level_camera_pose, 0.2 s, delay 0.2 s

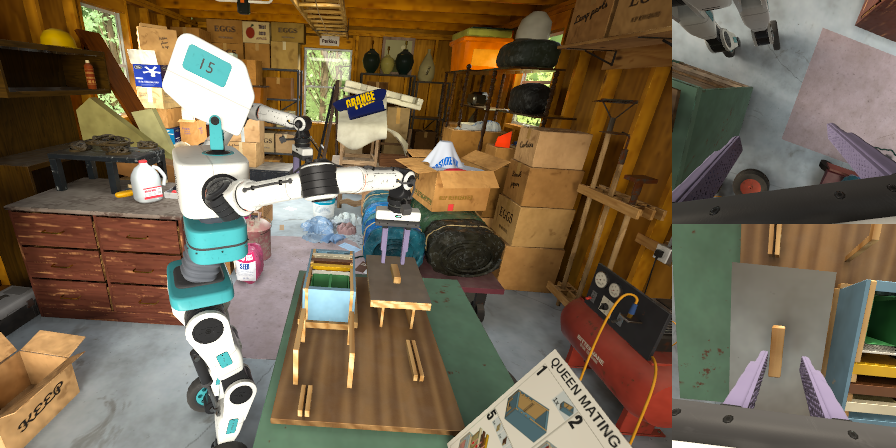R 204 505 984, 1 100 0, -100 1 9, 48. L -129 423 1495, 0 100 0, -44 0 90, 128. Base. Camera 689, 2 37 93, 100 -5 0
R551626496501600500400501509048 L468606624500600500456500590128 B500500500

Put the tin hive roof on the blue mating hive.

R555629495500600500400501503048
